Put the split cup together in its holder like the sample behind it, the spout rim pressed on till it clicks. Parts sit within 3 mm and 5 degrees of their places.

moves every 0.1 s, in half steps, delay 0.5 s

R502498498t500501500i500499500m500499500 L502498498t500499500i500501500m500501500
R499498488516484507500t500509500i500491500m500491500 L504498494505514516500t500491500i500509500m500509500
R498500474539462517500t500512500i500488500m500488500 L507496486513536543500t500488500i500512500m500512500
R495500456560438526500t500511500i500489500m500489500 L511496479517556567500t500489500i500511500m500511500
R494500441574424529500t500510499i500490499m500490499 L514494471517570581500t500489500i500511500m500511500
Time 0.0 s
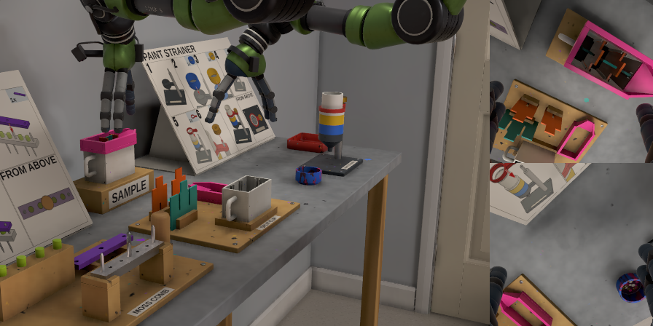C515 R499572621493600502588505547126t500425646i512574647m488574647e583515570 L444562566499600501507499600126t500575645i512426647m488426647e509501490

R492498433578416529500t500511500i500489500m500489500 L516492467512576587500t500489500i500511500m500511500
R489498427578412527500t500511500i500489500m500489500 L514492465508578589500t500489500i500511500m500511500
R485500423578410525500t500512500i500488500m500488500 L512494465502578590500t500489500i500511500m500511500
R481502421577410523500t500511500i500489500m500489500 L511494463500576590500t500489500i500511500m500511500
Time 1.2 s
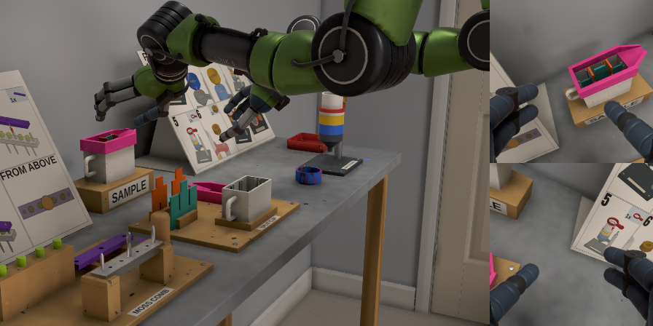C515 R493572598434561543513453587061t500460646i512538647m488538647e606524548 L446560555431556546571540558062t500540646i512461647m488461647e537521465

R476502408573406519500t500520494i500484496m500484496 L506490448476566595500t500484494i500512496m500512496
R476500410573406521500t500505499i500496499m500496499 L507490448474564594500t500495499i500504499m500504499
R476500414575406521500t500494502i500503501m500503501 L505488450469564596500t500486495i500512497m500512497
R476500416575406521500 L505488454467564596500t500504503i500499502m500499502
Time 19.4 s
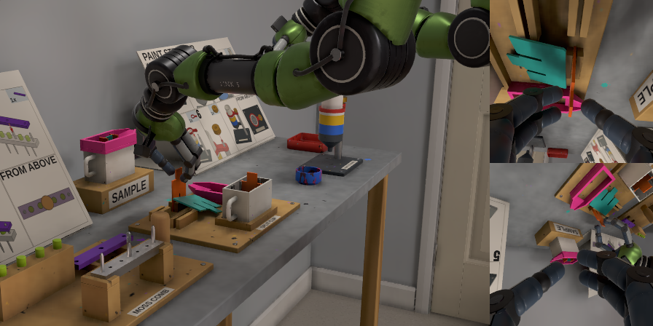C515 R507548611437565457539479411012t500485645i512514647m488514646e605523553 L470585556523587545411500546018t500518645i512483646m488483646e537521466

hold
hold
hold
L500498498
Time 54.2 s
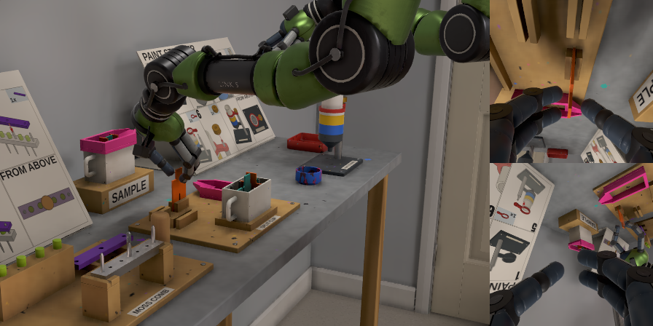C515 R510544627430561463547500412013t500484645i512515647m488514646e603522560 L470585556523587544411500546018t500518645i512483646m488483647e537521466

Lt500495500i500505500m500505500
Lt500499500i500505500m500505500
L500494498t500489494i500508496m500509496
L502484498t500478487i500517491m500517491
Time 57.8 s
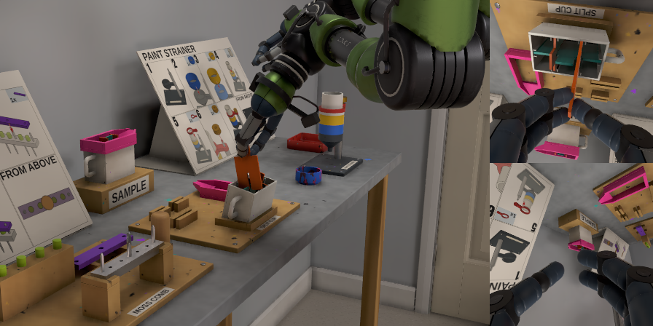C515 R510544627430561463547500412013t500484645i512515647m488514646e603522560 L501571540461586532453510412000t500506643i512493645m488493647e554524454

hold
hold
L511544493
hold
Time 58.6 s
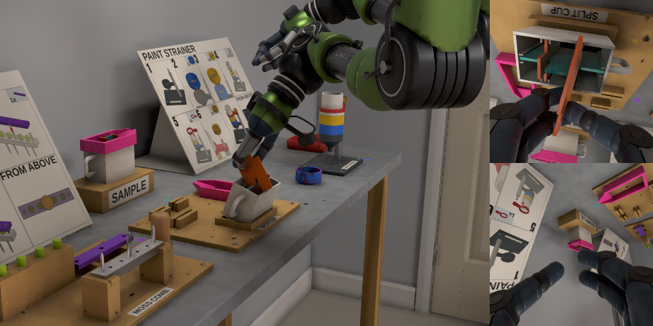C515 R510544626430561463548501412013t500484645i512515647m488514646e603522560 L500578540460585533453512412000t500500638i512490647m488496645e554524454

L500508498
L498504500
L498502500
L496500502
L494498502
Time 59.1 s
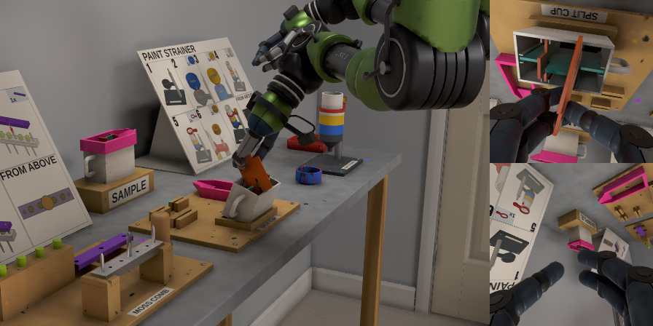C515 R510544627430561463547501412013t500484645i512515647m488514646e603522560 L500578540460586533453512412000t500500639i512490647m488496645e554524454

L494496502
L494494502
hold
L498496500t500485492i500524488m500519490
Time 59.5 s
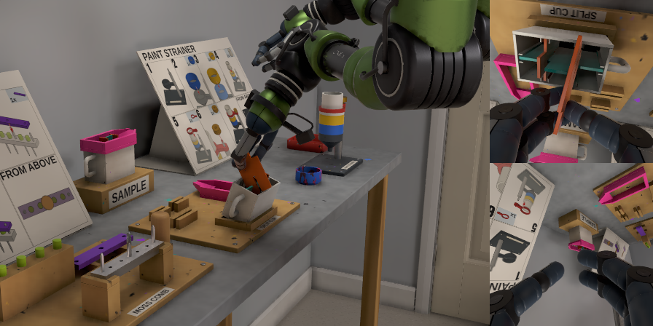C515 R510544627430561463547500412013t500484645i512515647m488514646e603522560 L499578540461587531453511412000t500500639i512489647m488495645e554524455

Lt500488495i500521490m500516492
hold
Lt500488494
hold
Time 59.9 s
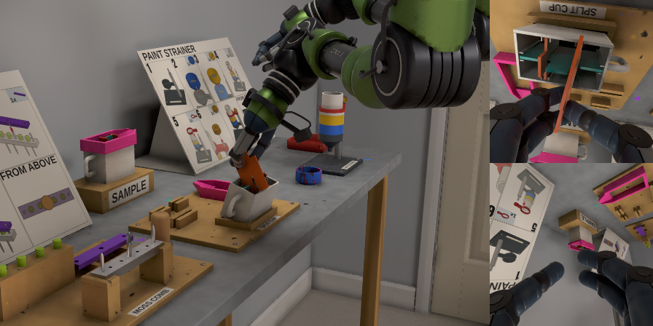C515 R510544627430561463547500412013t500484645i512515647m488514646e603522560 L498577541461587531453510412000t500500640i512489647m488495646e553524456

hold
hold
hold
L500502498
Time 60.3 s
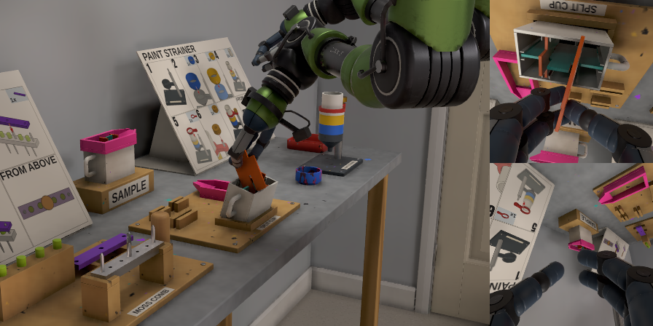C515 R510544627430561463547500412013t500484645i512515647m488514646e603522560 L498577541461587531453510412000t500500640i512489648m488494646e553524456

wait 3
Rt500491500i500509500m500509500 L500494498
Rt500483500i500517500m500518500 L500488498t500486492i500523489m500517491
Rt500476500i500525500m500525500 L500478498t500487493i500522489
R501500490502500498500t500480500i500521500m500521500 L502472496i500521490m500516492
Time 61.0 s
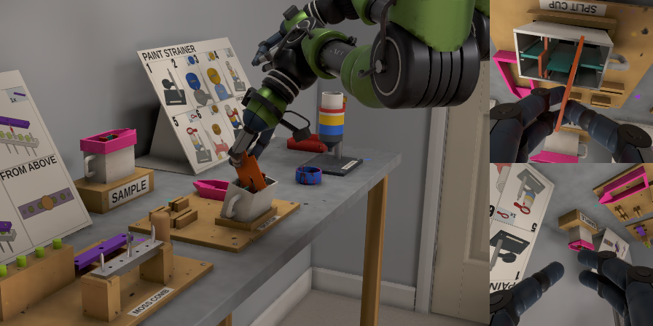C515 R510544627430561463547500412013t500484645i512515647m488514646e603522560 L498577541461587531453510412000t500500640i512489648m488494646e553524456

R499510452513504491500t500487500 L502464496
R498522404525506484500 L502458496
R497534360529502482500m500503500 L500452498
R497538337529494482500 L498450496502500500500
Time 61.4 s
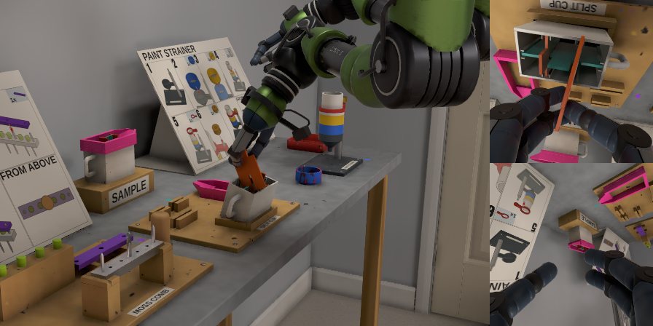C515 R510544627430561463547500412034t500473645i512524647m488525647e603522560 L498576541461587531453510413000t500500640i512489648m488494646e553524456

R498542327523486484500 L494452494508500501500
R498544327521480485500 L487458491514500499500
R498548327519474487500 L475468488524500498500
R498550327517468487500 L463474485534502494500
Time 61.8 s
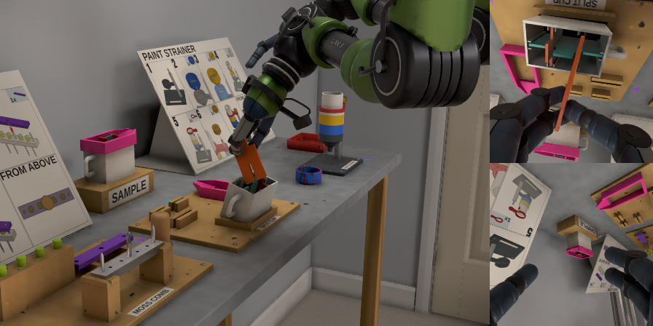C515 R510546620433567468546504411067t500457646i512541647m488541647e605523555 L498571541461587531453510413000t500500640i512489648m488494646e553524456

R498552327519464489500 L457478481542502495500
R498554327521462489500 L453478479547502493500t500486492i500523489m500517491
R497556329523458492500 L453480479547502493500t500484490i500525487m500520489
R497562335526456494500 L453480479547500493500t500481488i500527486m500522488
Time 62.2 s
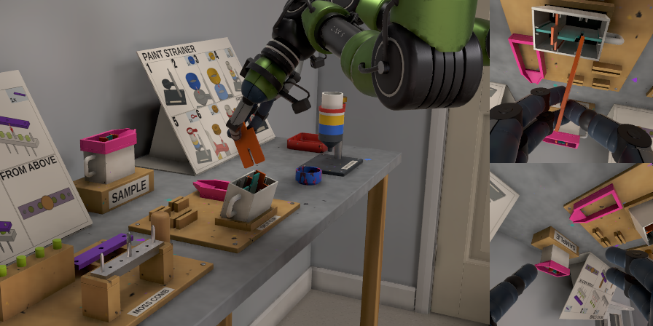C515 R509553594441577474552511416068t500457646i512542647m488542647e617524541 L497564540461585535453514413000t500500640i512489648m488494646e553524455

R496566355528458496500 L453480479547500493500t500480487i500528485m500523487
R496570381530464500500 L453480481546500495500
R496568418524472502500 L453480479546502495500
R494562445518480501500 L455480481544502495500t500482489i500526486m500521488
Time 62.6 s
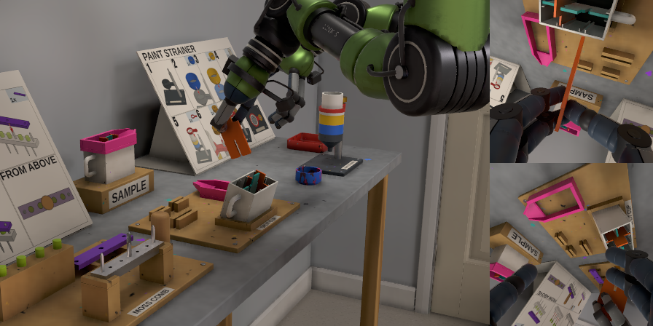C515 R509561568451583473567516428068t500457646i512542647m488542647e627523538 L490561538465577553453534419000t500500640i512489648m488494646e556524448

R494544472 L467484484534500496500t500487493i500522489m500516491
R497524486 Lt500488494i500521490m500516492
L494496496
hold
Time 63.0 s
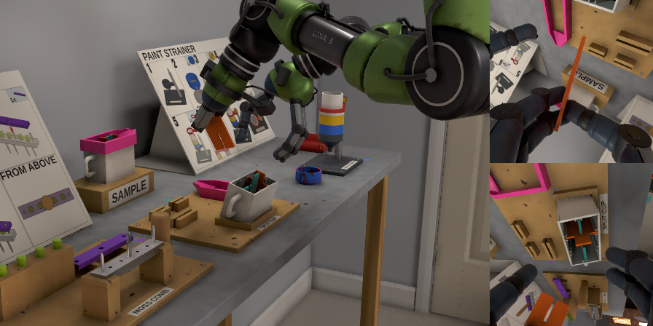C515 R508571546459588477581524447068t500457646i512542647m488542647e632522542 L483558536468564570454554430000t500500640i512489648m488495646e561523442

hold
hold
hold
hold
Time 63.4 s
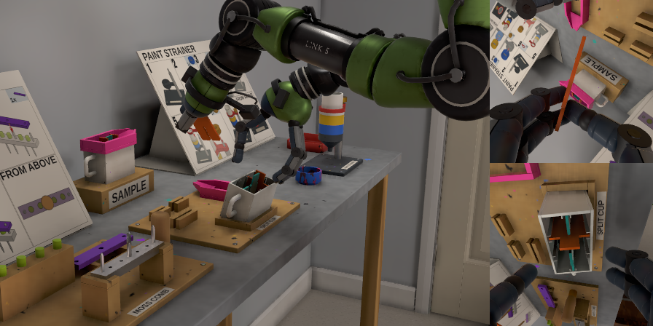C515 R507578541460589480584527454068t500457646i512542647m488542647e630522544 L478555534469551580455566440000t500500640i512489648m488495646e565523440

R502498502
hold
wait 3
R498516502
R492534505
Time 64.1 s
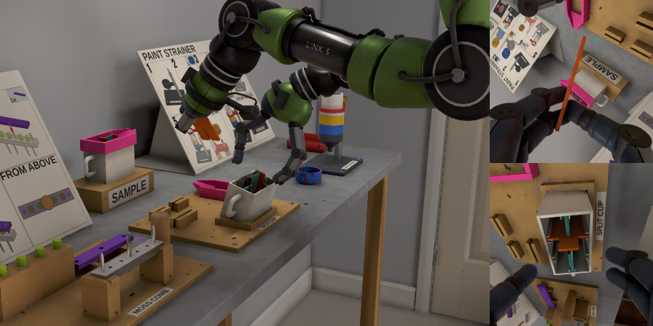C515 R507579541460589479584527454068t500457646i512542647m488542647e630522544 L478555534469551580455567441000t500500640i512489648m488495646e565523440

R487548507
R487552507 L502498500
R490546505
R494536506
Lt500487492m500515492
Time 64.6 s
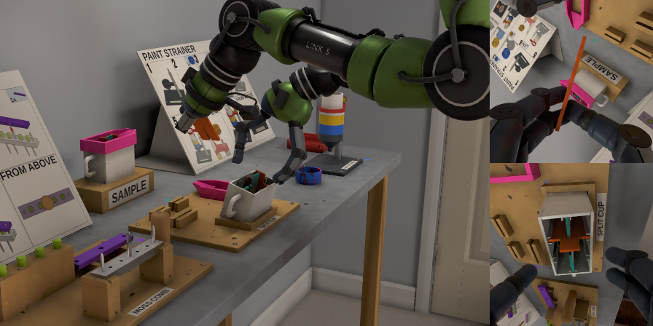C515 R507579542460589479584527454068t500457646i512542647m488542647e630522544 L478555534469551580455567441000t500500640i512489648m488495646e565523440

R500510502
hold
hold
hold
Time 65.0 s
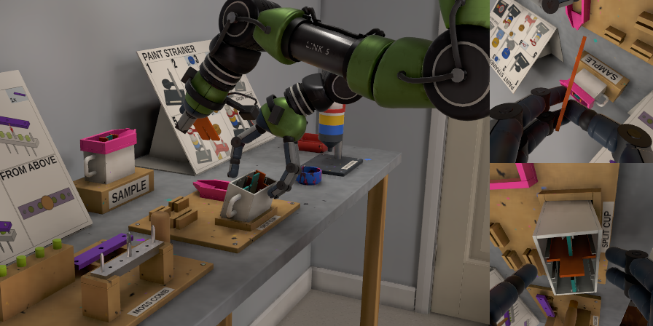C515 R505586543460589479584527454068t500457646i512542647m488542647e627523543 L478555534469551580455567441000t500500640i512489648m488495646e565523440

R500498498498498502500t500504500i500496500m500496500
R498498498t500505500i500495500m500495500
Rt500505500i500495500m500495500
Rt500505500i500495500m500495500
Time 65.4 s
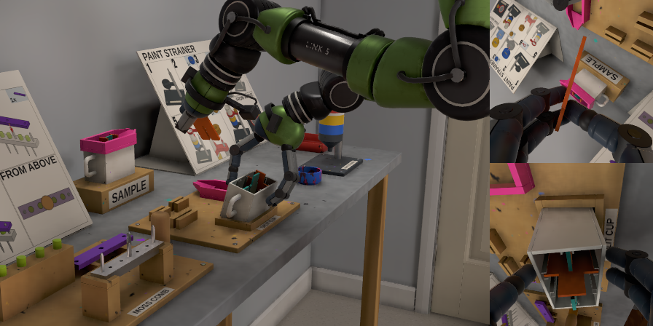C515 R505589543460589479584527454068t500457646i512542647m488542647e626523543 L478555534469551580455567441000t500500640i512489648m488495646e565523440

Rt500505500i500495500m500495500
Rt500505500i500495500m500495500
Rt500505500i500495500m500495500
R502498498t500505500i500499500m500495500
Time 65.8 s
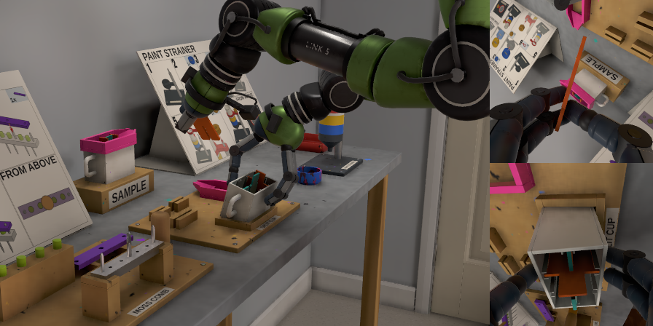C515 R504589543460589478585527454061t500460646i512538647m488539647e626523543 L478555534469551580455567441000t500500640i512489648m488495646e565523440

R502496498498500498500t500501500i500499500m500499500
R500492500496500494500t500508498i500493499m500494499
R498490502495498488500t500515496i500487497m500488497
R494486504491498481500t500520494i500484496m500484496
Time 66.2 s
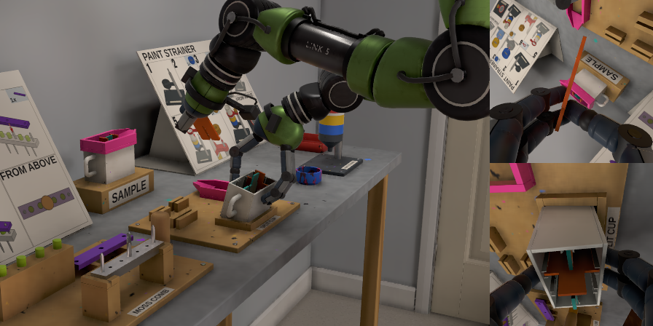C515 R504589543460589478585527454051t500466646i512534647m488534647e625523543 L478555534469551580455567441000t500500640i512489648m488495646e565523440

R494488504490496477500i500484496
R492488503488496475500t500519494i500483496m500483496
R494492502489496481500t500519495
R498494500
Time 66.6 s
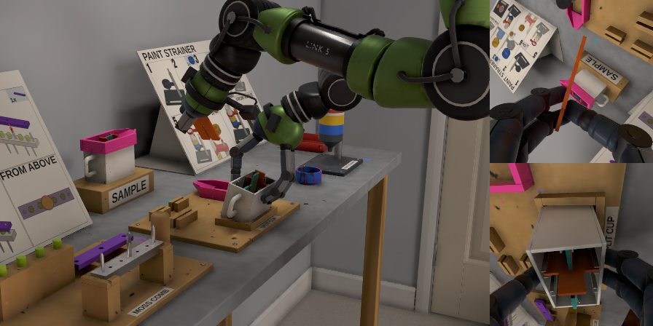C515 R504589543461589477585525454048t500468645i512533647m488533647e625523543 L478555534469551580455567441000t500500640i512489648m488495646e565523440

hold
R502496498500500498500
R502496500
hold
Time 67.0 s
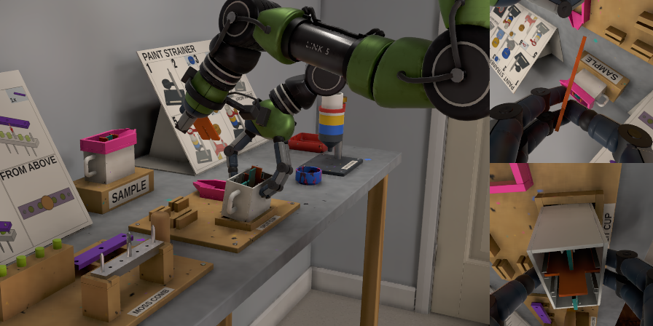C515 R503587544472592472588513454046t500469645i512532646m488532646e620524543 L478555534469551580455567441000t500500640i512489648m488495646e565523440

hold
R502500498500502500500
R504500496500504498500
R504502496500504496500
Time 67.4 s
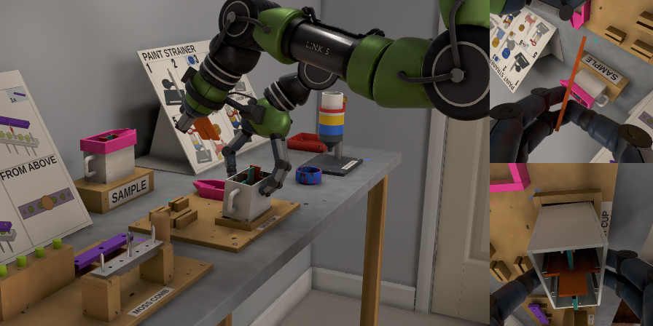C515 R503587544476592470589509455046t500469645i512532646m488532646e617524543 L478555534469551580455567441000t500500640i512489648m488495646e565523440

R502502498498502494500
R498504502497500492500
R496506502495500490500
R496510504495500490500
R496512504495500490500
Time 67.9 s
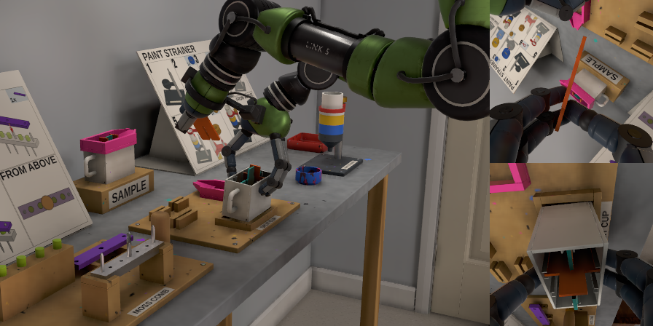C515 R503587544476592470589509454046t500469645i512532646m488532646e617524543 L478555534469551580455567441000t500500640i512489648m488495646e565523440

R498512502
R498510500
R502508500
hold
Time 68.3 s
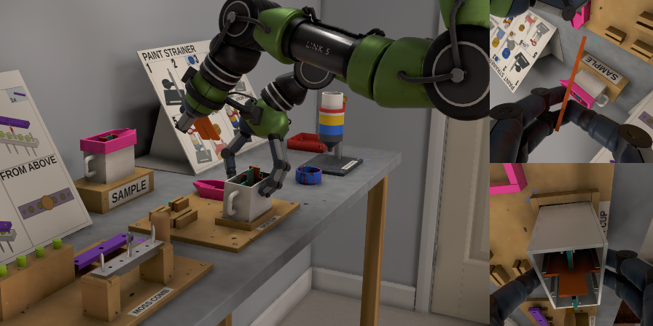C515 R503588544479593469588505454046t500469645i512532646m488532646e615524544 L478555534469551580455567441000t500500640i512489648m488495646e565523440

hold
hold
Rt500514497i500487498m500487498
Rt500505499i500496499m500496499
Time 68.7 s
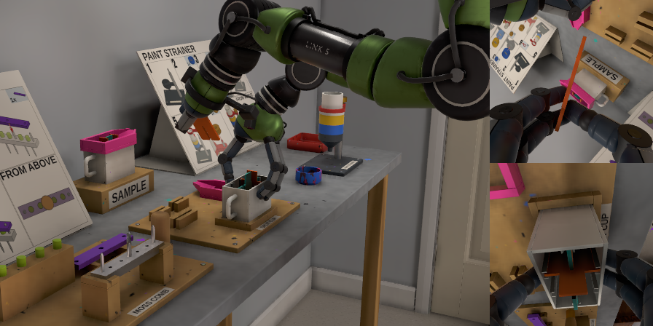C515 R502590544483593467589500453046t500469645i512532646m488532646e612524544 L478555534469551580455567441000t500500640i512489648m488495646e565523440

R502500498t500499500i500501500m500501500
Rt500498500i500502500m500502500
Rt500497500i500503500m500503500
Rt500496500i500504500m500504500
Rt500494500i500505500m500505500
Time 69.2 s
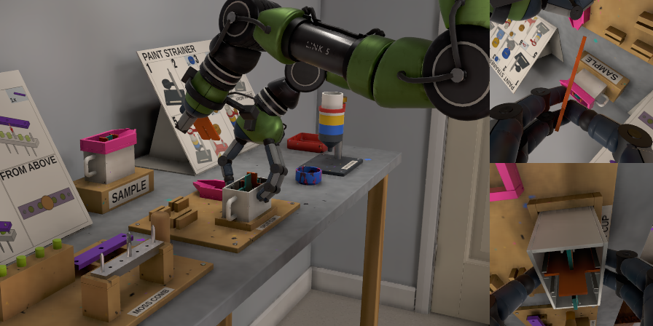C515 R502591544483593467589499453046t500469645i512532647m488533647e612524544 L478555534469551580455567441000t500500640i512489648m488495646e565523440

Ri500503500m500503500
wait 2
R500498500t500500501
R500494500
R500488500
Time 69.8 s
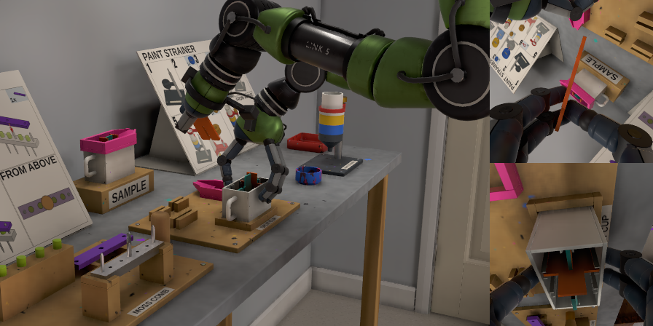C515 R502591544483593467589500453056t500464645i512537647m488537647e612524544 L478555534469551580455567441000t500500640i512489648m488495646e565523440

R502474500
R502458500
R502444500
R502434502494504502500 L504498502
R501424512480510507500 L511496519
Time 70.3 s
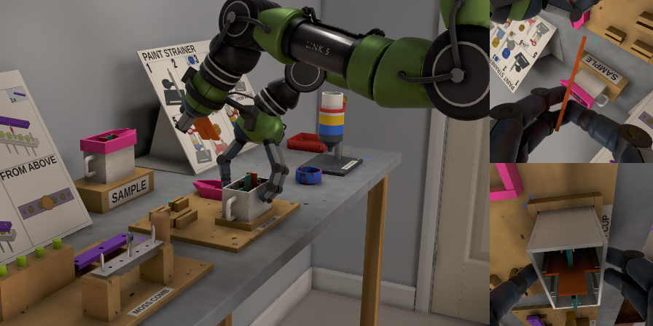C515 R502590544483593467589499454060t500461646i512538647m488538646e612524544 L478555534469551580455567441000t500500640i512489648m488495646e565523440

R498414528461520513500 L517496541498500498500
R492406558443532520500 L522494558
R486400585430540527500 L525494568498498498500
R481400603422544533500 L525494570498498498500
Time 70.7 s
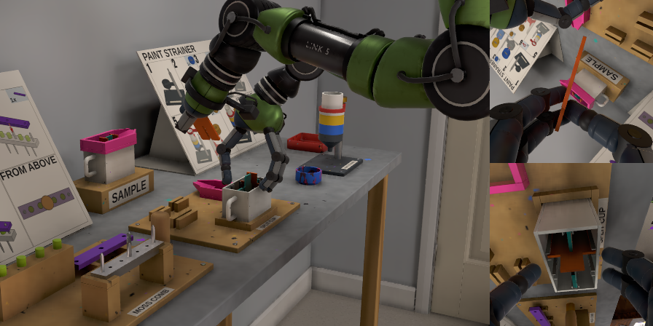C515 R502584544483593467588500453060t500461646i512538647m488538646e612524544 L478555534469551580455567441000t500500640i512489648m488495646e565523440

R481406605421542535500 L527496570498498498500
R487430579440532526500 L525494570498498496500
L526494566
R499482518 L519494547
